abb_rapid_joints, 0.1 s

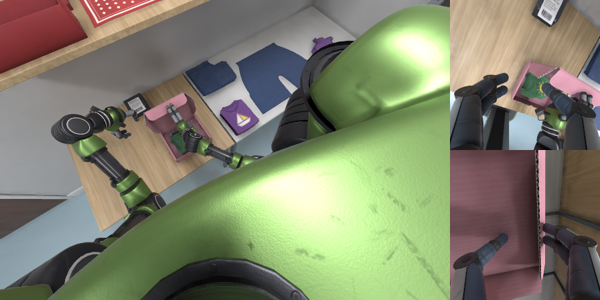R joints -31 -8 98 -41 -42 50, 595 -49 1029, 99 1 17, -17 0 99, 55, tips 0 -36 145, 12 36 147, -12 36 147. L joints 1 12 120 41 -96 126, 561 141 1115, 26 -9 -96, 37 -91 18, 54, tips 0 36 146, 12 -35 147, -12 -36 147. Torso joints 732. Base. Camera 75 -29 1709, 26 -18 -95, -56 -83 0
T_ROB_R: MoveAbsJ [-31.2,-7.6,97.8,-41.4,-42.1,49.9], vmax, fine, tool0;
T_ROB_R: g_MoveTo 55.3;
T_ROB_R: Set_thumb [0.0,-36.5,145.3];
T_ROB_R: Set_index [11.5,36.0,146.7];
T_ROB_R: Set_middle [-11.5,36.0,146.8];
T_ROB_L: MoveAbsJ [0.6,12.3,119.8,41.3,-95.6,126.3], vmax, fine, tool0;
T_ROB_L: g_MoveTo 54.5;
T_ROB_L: Set_thumb [0.0,36.2,145.6];
T_ROB_L: Set_index [11.5,-34.8,147.0];
T_ROB_L: Set_middle [-11.5,-36.0,146.8];
Set_torso [732.4];
Set_base [0.0,0.0,0.0];

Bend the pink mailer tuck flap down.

T_ROB_R: MoveAbsJ [-30.9,-6.7,96.2,-40.6,-42.5,49.8], vmax, fine, tool0;
T_ROB_R: g_MoveTo 40.8;
T_ROB_R: Set_thumb [0.0,-36.8,146.0];
T_ROB_R: Set_index [11.5,29.3,145.8];
T_ROB_R: Set_middle [-11.5,28.3,146.2];
T_ROB_L: MoveAbsJ [0.6,12.4,119.7,41.4,-95.6,126.3], vmax, fine, tool0;
T_ROB_L: g_MoveTo 54.7;
T_ROB_L: Set_thumb [0.0,36.4,145.7];
T_ROB_L: Set_index [11.5,-35.1,147.0];
T_ROB_L: Set_middle [-11.5,-35.6,146.8];
Set_base [0.0,0.1,0.0];
